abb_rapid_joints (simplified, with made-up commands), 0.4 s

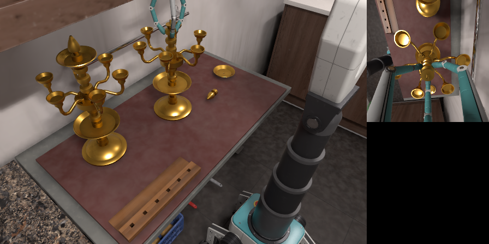R joints 114 7 -103 94 113 -80 115, 523 114 357, 0 0 -100, 84 -54 0, 30, tips 0 -22 199, 21 6 198, -18 11 198. Torso joints 534. Base. Camera -116 705 791, 50 -51 -70, -71 -70 1
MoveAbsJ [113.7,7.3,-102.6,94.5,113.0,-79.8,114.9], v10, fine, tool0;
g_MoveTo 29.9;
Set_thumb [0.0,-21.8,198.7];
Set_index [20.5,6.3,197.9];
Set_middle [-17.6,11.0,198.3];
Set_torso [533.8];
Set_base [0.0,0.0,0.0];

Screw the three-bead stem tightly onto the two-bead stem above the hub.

MoveAbsJ [113.2,7.6,-102.0,94.8,112.5,-80.2,111.6], v10, fine, tool0;
g_MoveTo 14.9;
Set_thumb [1.0,5.3,189.3];
Set_index [-23.4,2.6,180.7];
Set_middle [8.3,-25.8,180.0];
Set_base [0.1,0.1,0.0];
